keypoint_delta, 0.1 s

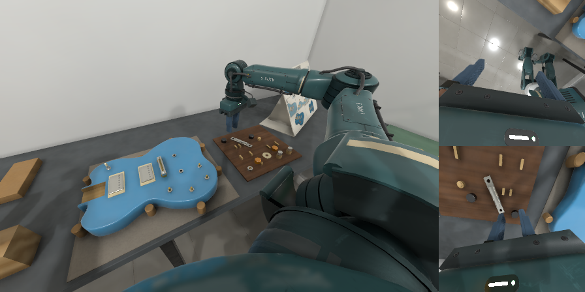R 52 325 524, -1 100 0, -65 -1 -76, 30. L -440 81 -157, 0 100 0, 73 0 69, 110. Base. Head -43 39. Camera 420, 0 63 78, 100 0 0

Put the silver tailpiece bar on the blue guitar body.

R524526518499501501503501498 L500500500 E500500
